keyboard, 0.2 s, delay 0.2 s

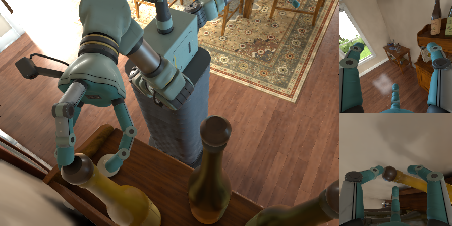R -149 286 115, -6 21 -98, 1 98 21, 61, tips 0 -38 146, 34 19 146, -34 19 146. L 375 487 764, 49 10 -86, -84 -21 -50, 142, tips 0 82 147, 71 -41 147, -71 -41 147. Camera 2057, -10 84 53, 99 11 0

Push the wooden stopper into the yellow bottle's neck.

R> d1 f11 s1 L> w1
